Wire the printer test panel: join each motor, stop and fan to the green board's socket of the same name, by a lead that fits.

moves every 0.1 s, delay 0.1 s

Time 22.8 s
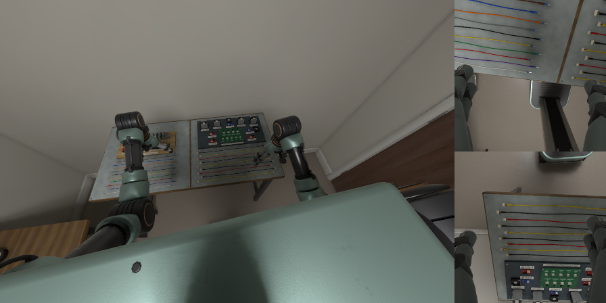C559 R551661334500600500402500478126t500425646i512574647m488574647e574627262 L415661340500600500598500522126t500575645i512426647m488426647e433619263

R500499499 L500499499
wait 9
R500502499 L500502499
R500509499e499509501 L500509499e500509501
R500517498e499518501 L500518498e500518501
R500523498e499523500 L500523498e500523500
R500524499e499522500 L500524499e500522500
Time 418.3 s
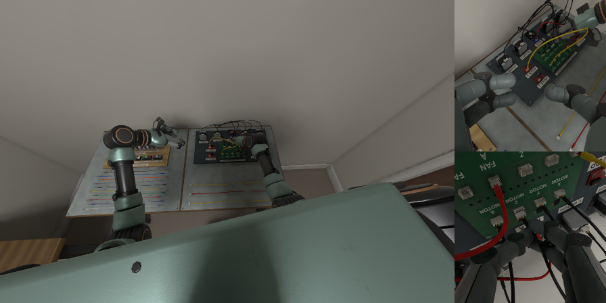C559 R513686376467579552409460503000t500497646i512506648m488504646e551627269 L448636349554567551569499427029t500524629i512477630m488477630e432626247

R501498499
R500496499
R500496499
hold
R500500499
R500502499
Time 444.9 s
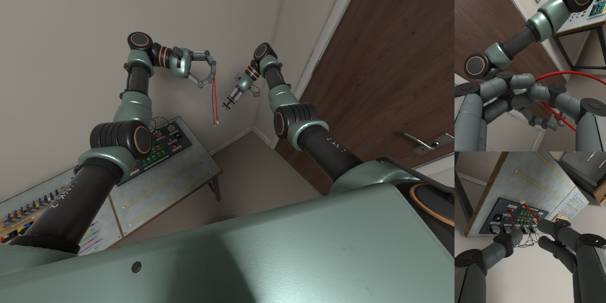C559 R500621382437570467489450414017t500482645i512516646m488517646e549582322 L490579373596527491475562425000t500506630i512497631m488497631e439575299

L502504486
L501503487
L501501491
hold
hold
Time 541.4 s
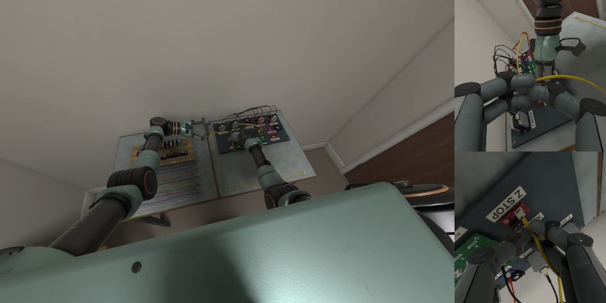C559 R511688381475584549413459526000t500493646i512507647m488503647e545624276 L479649370593531521497561421000t500505629i512497631m488497631e436604283

hold
hold
R500500498
hold
hold
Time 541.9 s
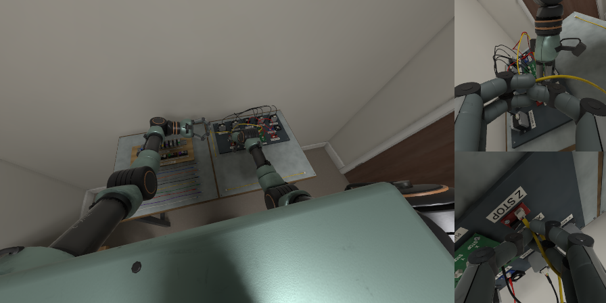C559 R511688381475584549413459526000t500495646i512508647m488503647e545624276 L479649370593531521497561421000t500505629i512497631m488497631e436604283

hold
R500502498t500507498i500495498m500496499
R501503497t500508497i500494497m500496498
R502504496i500493497m500495498
R502505496t500508496i500492497m500494497
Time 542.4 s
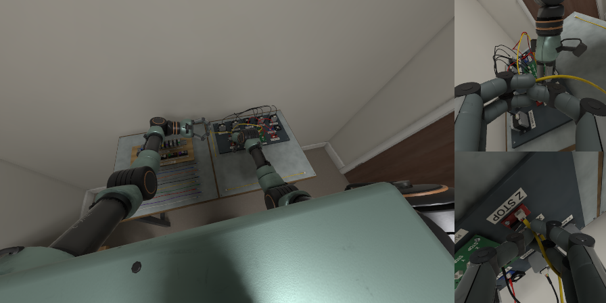C559 R511689381475583549413459526000t500496646i512509647m488504647e545624276 L480649370593531521497561421000t500505629i512497631m488497631e436604283

R502506496t500508496i500491497
R502507497
hold
hold
R502508496t500509496i500489496m500492497
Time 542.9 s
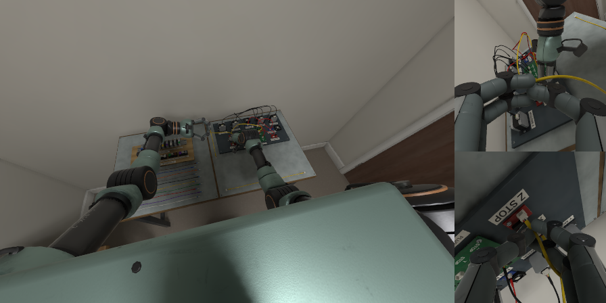C559 R511689381475583549413458525000t500497645i512509647m488504647e546625276 L480649370593531521497561421000t500505629i512497631m488497631e436603283

R503509496t500510495i500488495m500491496
R503511496t500510495
R503511496
R503511496
R503510496
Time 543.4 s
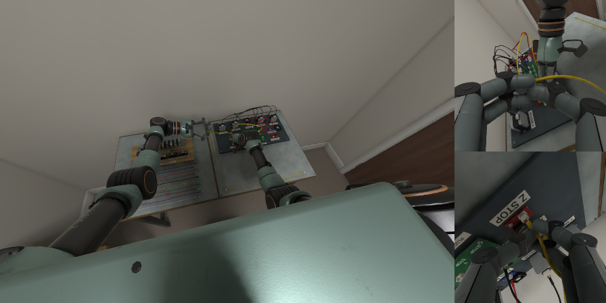C559 R511690381474583550413458525000t500499644i512511647m488504647e546625277 L480649370593531521497561421000t500505629i512497631m488497631e436603284

hold
hold
R503511495t500509496i500485495m500490496
R504513495m500490495
hold
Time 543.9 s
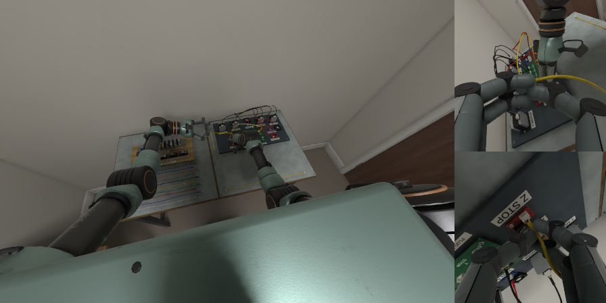C559 R512691381474583550413458525000t500500644i512512648m488504647e546625276 L479649370593531521497561421000t500505629i512497631m488497631e436603284

Rt500509495
hold
hold
R501501498t500508496i500485494m500491496
R501498499t500507497
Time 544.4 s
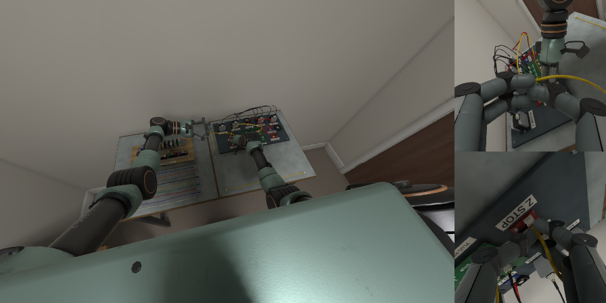C559 R512692380474583549413458525000t500500644i512512648m488504647e547625276 L479649370593531521497561421000t500505629i512497631m488497631e436603283

R500498499t500501499i500490496m500497498
Rt500491500i500499497m500506499
Rt500484501i500505498m500513500
Rt500484501i500506499
Rt500488501i500507500m500510501
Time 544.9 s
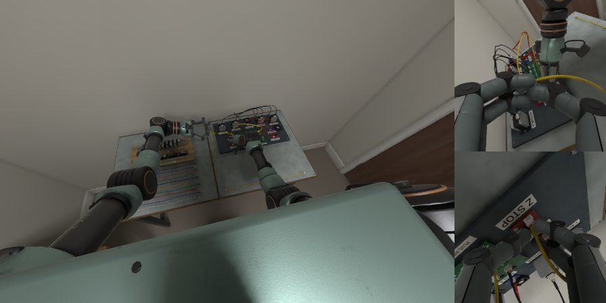C559 R512692379475584548413459526005t500489645i512513646m488510646e546625275 L479649370593531521497561421000t500505629i512497631m488497631e436604283

R500498500t500495500i500503500
Rt500499500
hold
hold
hold
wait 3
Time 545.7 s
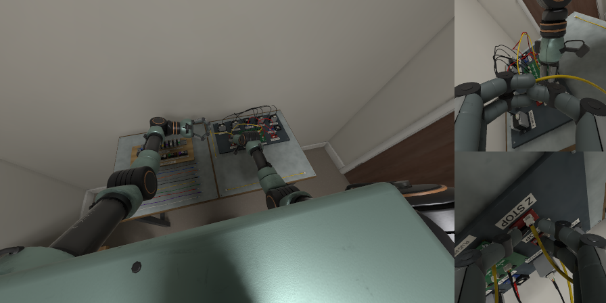C559 R512692379475584549413459526019t500482645i512517646m488517647e546625275 L479649370593531521497561421000t500505629i512497631m488497631e436604283

R500496499
R500493499
R500491499
R500491499
R499494501
R498497504
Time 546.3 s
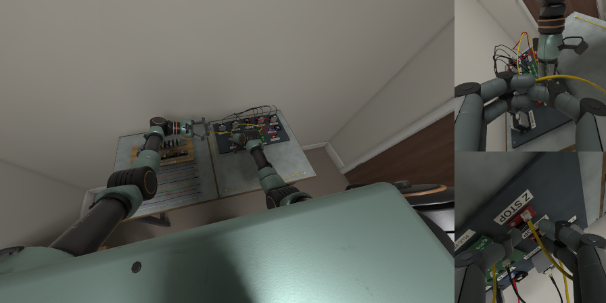C559 R512689379475584549413459526019t500482645i512517646m488517647e546625275 L479649369593531521497561421000t500505629i512497631m488497631e436604283

R498499504
hold
hold
hold
hold
R499498500
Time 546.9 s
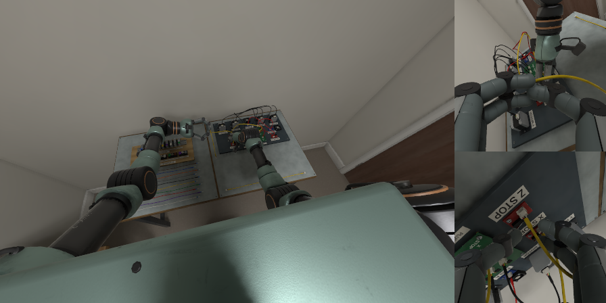C559 R512689381475584549413459526019t500482645i512517646m488517647e546624276 L479649369593531521497561421000t500505629i512497631m488497631e436604283

R498499502t500504500i500496500m500496500
R498499502t500505500m500495500
Rt500505500i500496500m500495500
Rt500505500i500495500m500495500
Rt500505500i500495500m500495500
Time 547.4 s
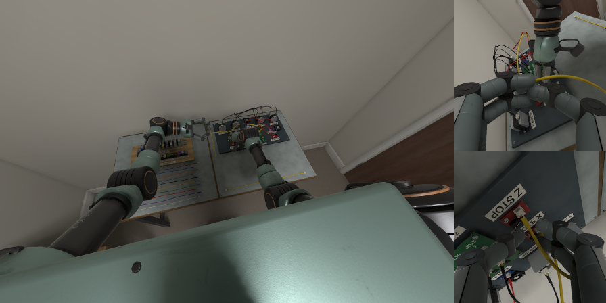C559 R511689382475584549413459526011t500486645i512514646m488513647e545624277 L480649369593531521497561421000t500505629i512497631m488497631e436604282

Rt500505500m500495500
Rt500505500i500495500m500494500
Rt500505500i500495500m500494500
Rt500505500i500495500m500494500
Rt500505500i500495500m500494500
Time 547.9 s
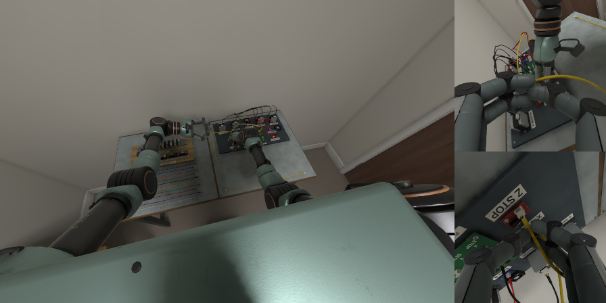C559 R511689381475584549413459526000t500492646i512508647m488506647e545624277 L479649369593531521497561421000t500505629i512497631m488497631e436604283

Rt500503499i500497499m500498499
R500499497t500506498i500494498m500496498
R499500496m500496498
R499500496
hold
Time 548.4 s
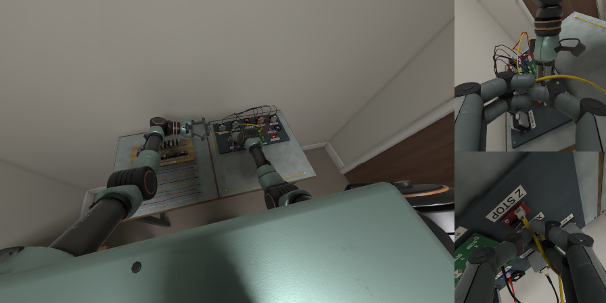C559 R511689381475584549413459526000t500494646i512507648m488503647e545624276 L479649369593531521497561421000t500505629i512497631m488497631e436604283

hold
hold
Rt500509496i500491497m500493497
Rt500513493i500488494m500490495
Rt500516491i500485493m500487494
Rt500516491
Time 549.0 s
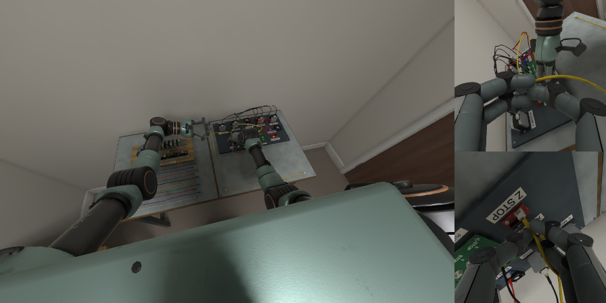C559 R511689381475584549413459526000t500496646i512507647m488502646e545624276 L479649370593531521497561421000t500505629i512497631m488497631e436604283

R501501498
R501502497
R502504497
R503505497
R503506497
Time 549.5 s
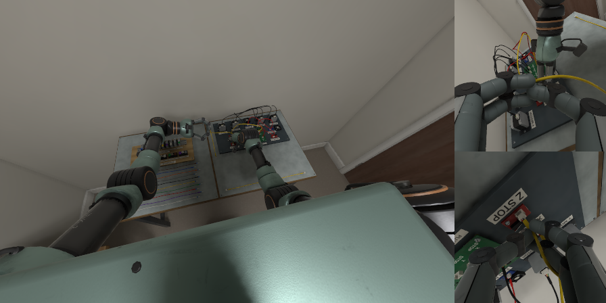C559 R511689381475583549413458526000t500497645i512507647m488501646e546625276 L480649370593531521497561421000t500505629i512497631m488497631e436604283

R502507496
hold
R502507497
hold
hold
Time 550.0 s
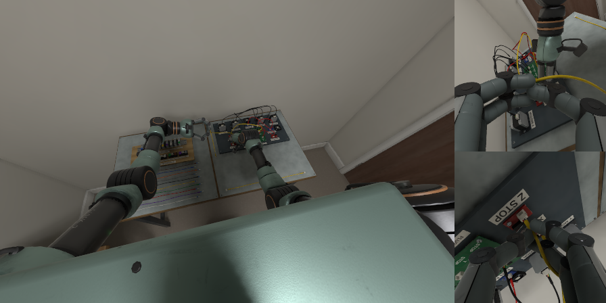C559 R511689381474583549413458525000t500497645i512508647m488501646e546625276 L480649370593531521497561421000t500505629i512497631m488497631e436603283

Rt500516491i500482492m500487493
Rt500521487i500479490m500483490
R502508497t500522487i500478490m500482490
R502509497i500478489
R503511497
R503511497
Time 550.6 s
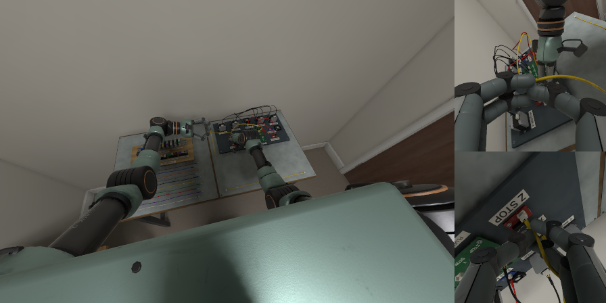C559 R511690381474583549413458525000t500499644i512508647m488501646e546625277 L480649370593531521497561421000t500505629i512497631m488497631e436603284

R503511497
hold
hold
hold
R502505497t500515491i500477490m500485492
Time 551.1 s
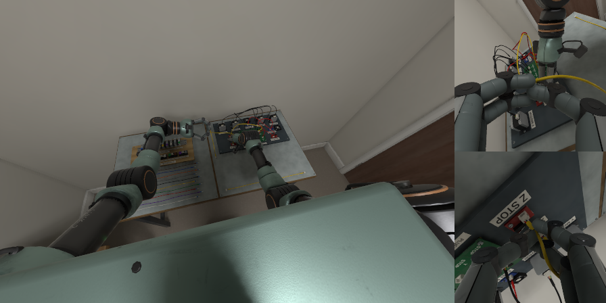C559 R511691381474583550413458525000t500502643i512510648m488501646e546625277 L479649370593531521497561421000t500505629i512497631m488497631e436603284

R501502497t500511493i500480491m500488493
R501500498t500509495i500482493m500490495
R500498499t500508496i500483493m500491496
R500498499t500502498i500489495m500497498
Rt500490501i500499497m500508500
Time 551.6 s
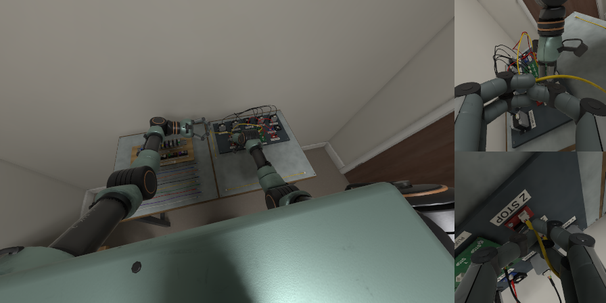C559 R511690380475584549413459526000t500500643i512510648m488501646e546625276 L479649370593531521497561421000t500505629i512497631m488497631e436603283

Rt500483502i500506498m500515500
Rt500482503i500508499m500516501
Rt500483502i500509499m500515501
R500498499t500494501i500504500m500506501
Rt500499500
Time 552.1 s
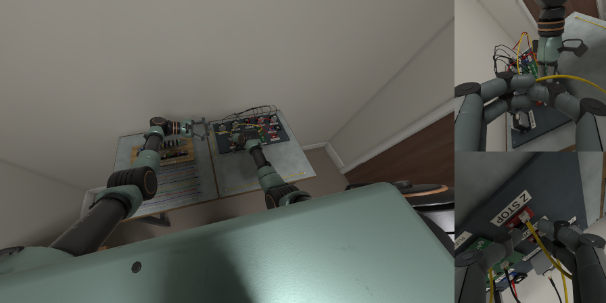C559 R511690380475584548413459526020t500481646i512517646m488517646e546625276 L479649370593531521497561421000t500505629i512497631m488497631e436604283

Rm500499500
hold
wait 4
R499496502
R498494503
R498494503
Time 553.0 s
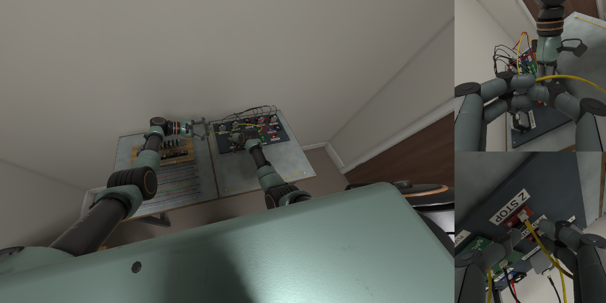C559 R511689381475584549413459526019t500481646i512517646m488517647e546624276 L479649370593531521497561421000t500505629i512497631m488497631e436604283

hold
hold
hold
R500499500
R500499502t500505500i500496500m500496500
Rm500495500
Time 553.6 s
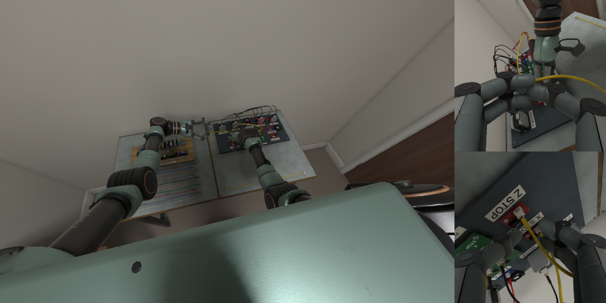C559 R511688381475584549413459526019t500481646i512517646m488517647e545624277 L479649370593531521497561421000t500505629i512497631m488497631e436604283

Rt500505500i500495500m500495500
Rt500505500i500495500m500495500
Rt500505500i500495500m500495500
Rt500505500i500495500m500495500
Rt500505500i500495500m500495500
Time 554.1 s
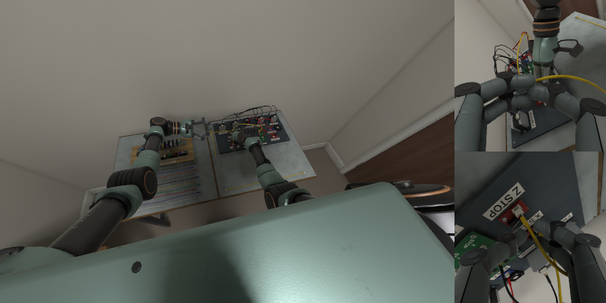C559 R511688382475584549413459526006t500488646i512511647m488511647e545624278 L479649369593531521497561421000t500505629i512497631m488497631e436604283

Rt500505500i500495500m500495500
Rt500505500i500495500m500495500
Rt500505500i500495500m500494500
R500499498t500506500i500494500m500494500
R500500496t500503499i500497499m500498499
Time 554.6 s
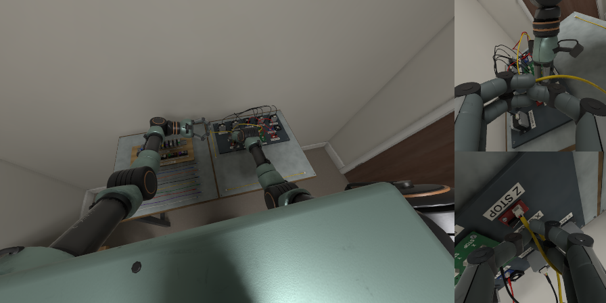C559 R511688382475584549413459526000t500494646i512507648m488505647e545624278 L479649369593531521497561421000t500505629i512497631m488497631e436604283

R500500495t500507497i500493497m500495498
R500501495t500508496i500492496m500494497
Rt500508497i500491497
Rt500508497i500491497
Rm500494498
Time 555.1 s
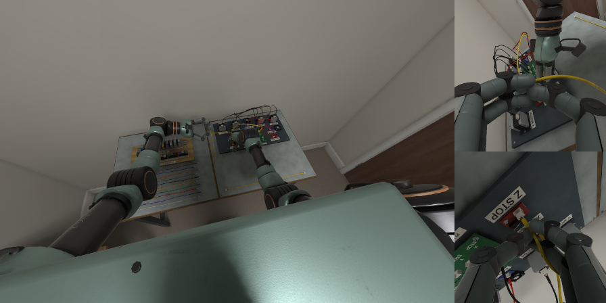C559 R510688381475584549413459526000t500495646i512507648m488503647e545624276 L480649370593531521497561421000t500505629i512497631m488497631e436604283

Rt500510496i500490496m500492497
Rt500515493i500486494m500489495
Rt500518490i500483492m500486493
hold
Ri500483492
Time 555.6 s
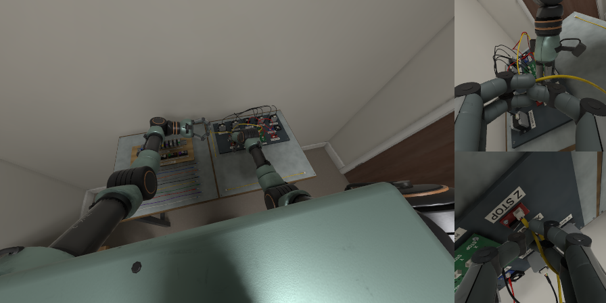C559 R510688381475584549413459526000t500498646i512506648m488502647e545624276 L479649370593531521497561421000t500505629i512497631m488497631e436604283

R502502498
R502503497
R503504497
R503506496
R503507497
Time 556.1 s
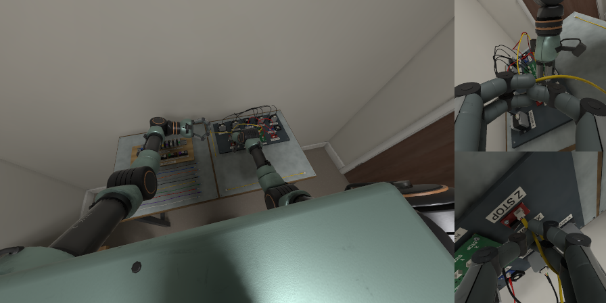C559 R511689381475583549413458526000t500499645i512505647m488502647e546624276 L480649370593531521497561421000t500505629i512497631m488497631e436604283

R502508496
hold
R502507497
hold
hold
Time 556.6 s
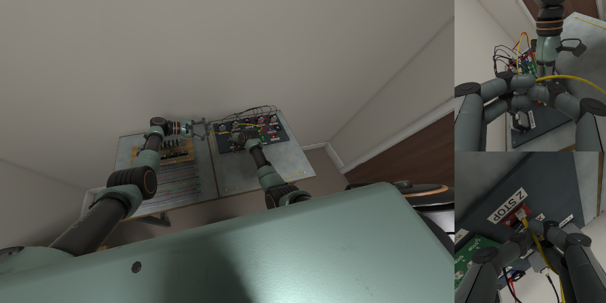C559 R511689381474583549413458525000t500499645i512506647m488502647e546625277 L480649370593531521497561421000t500505629i512497631m488497631e436603284

hold
R502507497
R502509497
R502510497
R502511497
R502512496
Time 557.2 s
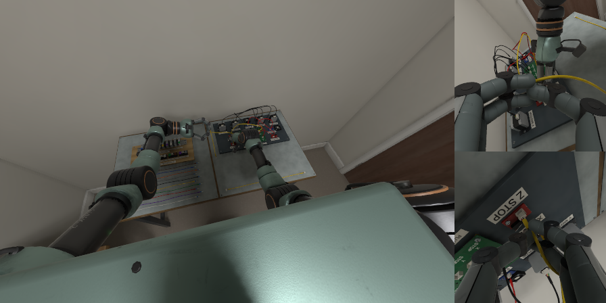C559 R511689382474583550413458525000t500499645i512506647m488502647e546624277 L480649370593531521497561421000t500505629i512497631m488497631e436603284

R502512496
hold
hold
hold
hold
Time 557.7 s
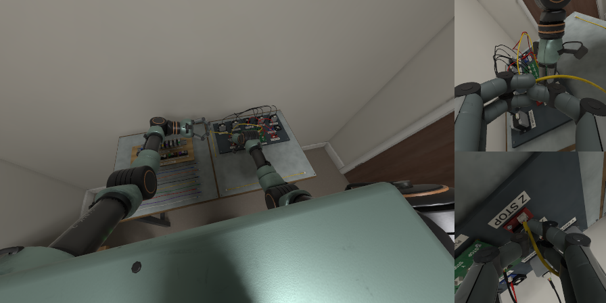C559 R511691381474583549413458526000t500502643i512504647m488503647e546624277 L480649370593531521497561421000t500505629i512497631m488497631e436603283

R502502497t500511494i500486494
R502499498t500509495i500487494m500488494
R502498498t500503497i500493496m500494496
R501498498t500490501i500504499m500506499
Rt500482501i500512499m500514499
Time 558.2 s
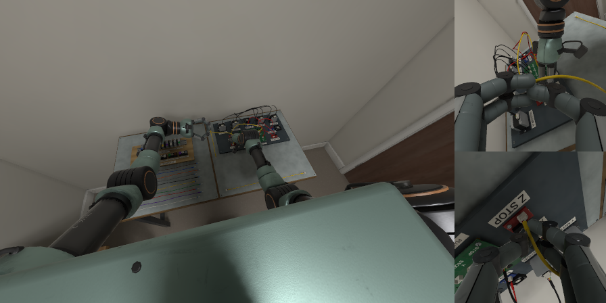C559 R511691380475584549413459526000t500501644i512504647m488503647e546624276 L480649369593531521497561421000t500505629i512497631m488497631e436604282

Rt500480502i500513500m500515500
R501496498t500481502m500515500
R500494500t500492501m500507501
R499495501t500499500m500501500
hold
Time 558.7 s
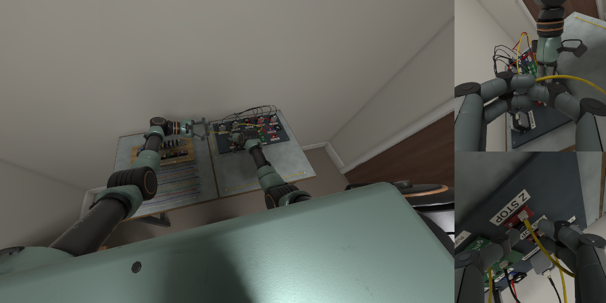C559 R511690380475584549413459526022t500479645i512517647m488519646e545624276 L479649370593531521497561421000t500505629i512497631m488497631e436604283

Rt500502500
Rm500499500
hold
R501498497
R501498497t500504500i500496500m500497500
Rt500505500i500495500m500496500
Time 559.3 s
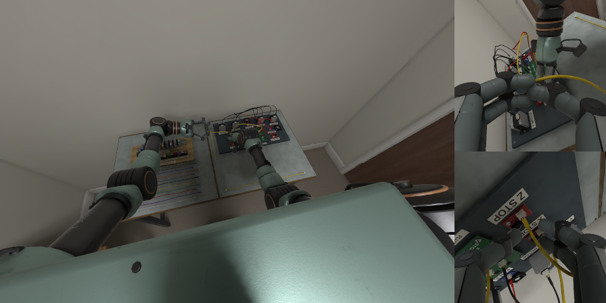C559 R511689380475584549413459526019t500481645i512517647m488517646e545624276 L479649369593531521497561421000t500505629i512497631m488497631e436604283

Rt500505500i500495500m500496500
Rt500505500i500495500m500496500
Rt500505500i500495500m500496500
Rt500505500i500495500m500496500
Rt500505500i500494500m500496500
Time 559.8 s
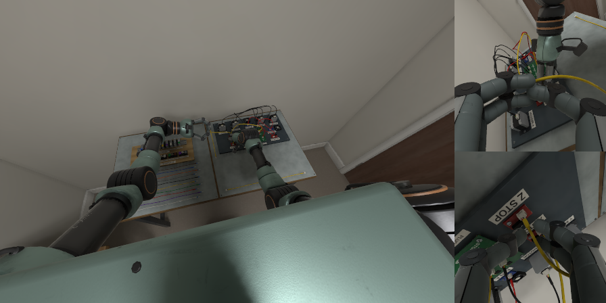C559 R511689380475584549413459526006t500488645i512511647m488512646e546625276 L479649369593531521497561421000t500505629i512497631m488497631e436604283

Rt500505500i500494500m500495500
Rt500505500i500494500m500495500
Rt500505500i500499499m500495500
R500499499t500506500m500495500
Rm500495500
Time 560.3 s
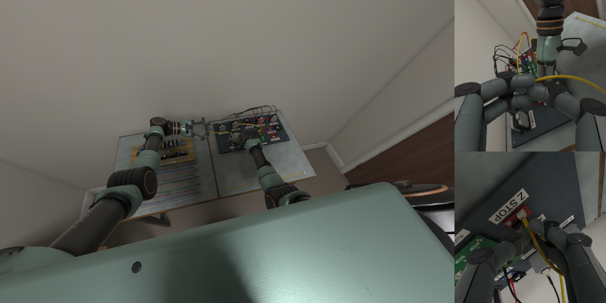C559 R511689380475584549413459526000t500494646i512507648m488506647e546625276 L479649370593531521497561421000t500505629i512497631m488497631e436604283

R499499500t500502499i500497499m500497500
R499499501t500505497i500493498m500496498
R499499500t500506497
hold
hold
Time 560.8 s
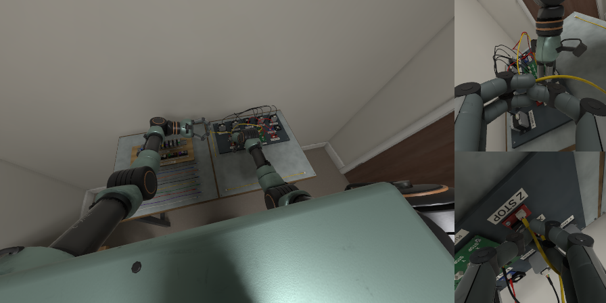C559 R511689381475584549413459526000t500495646i512507647m488504647e545624276 L479649370593531521497561421000t500505629i512497631m488497631e436604283

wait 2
Rt500501498i500498498m500500499
Rt500494499i500504499m500506500
Rt500489499i500508499m500510500
Rt500488500i500508500m500511500
Rt500491500
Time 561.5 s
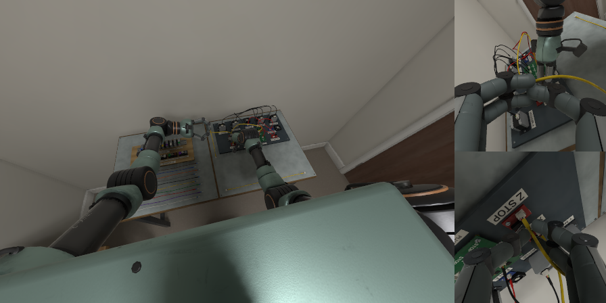C559 R511689380475584549413459526004t500489645i512511646m488510646e545624276 L479649369593531521497561421000t500505629i512497631m488497631e436604283

Rt500496500m500504500
Rt500499500
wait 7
R500498498t500504500i500496500m500496500
Rt500505500i500495500
Rt500505500i500495500m500495500
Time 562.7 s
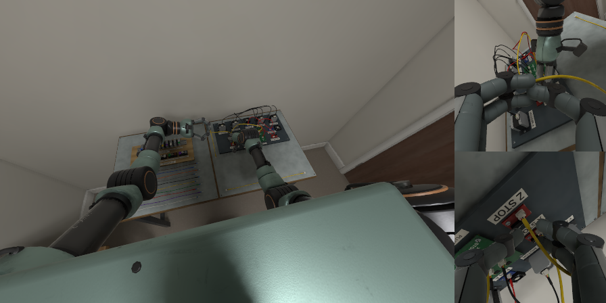C559 R511689380475584549413459526012t500485645i512514647m488514646e545624276 L479649369593531521497561421000t500505629i512497631m488497631e436604283

Rt500505500i500495500m500495500
Rt500505500i500495500m500495500
Rt500505500i500495500m500495500
Rt500505500i500494500m500495500
Rt500505500i500494500m500495500
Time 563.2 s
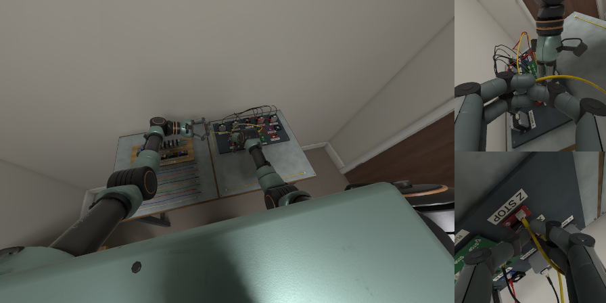C559 R511689380475584549413459526000t500492646i512507647m488507647e545625276 L479649369593531521497561421000t500505629i512497631m488497631e436604283

Rt500505500i500496500m500495500
R500500500t500500499i500499499m500495500
Rt500505498i500494498m500497499
R501501500t500507497i500492497m500496498
hold
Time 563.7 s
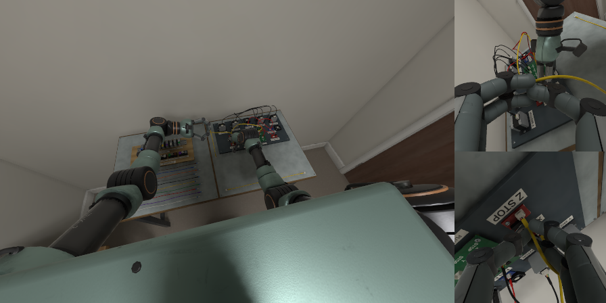C559 R511689381475584549413459526000t500493646i512506648m488503647e545624276 L479649370593531521497561421000t500505629i512497631m488497631e436604283

Rt500508497i500492497m500496498
Ri500491497
Rt500509496i500490496m500495497
R500501498t500513494i500487494m500492496
R501503498t500515492i500485493m500490495
R501505498
R501505497
